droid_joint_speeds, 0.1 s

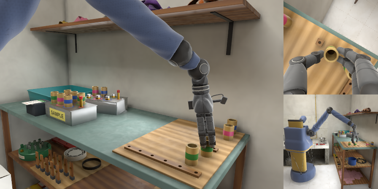R joints 3 143 -94 88 -10 46 -59, -31 -1090 70, -12 -14 -98, -73 68 0, 35, tips 0 -30 176, 15 28 178, -15 28 178. Torso joints 391. Base. Camera -522 -526 372, 85 -49 -19, -50 -87 2

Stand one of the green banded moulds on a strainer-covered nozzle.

[-0.07, 0.07, 0.15, 0.01, -0.11, 0.09, 0.19, 0.87, 0.000, 0.000, 0.000, 0.000, 0.000, 0.000, 0.000, 0.000, 0.000, 0.000, 0.000, 0.000, 0.00]
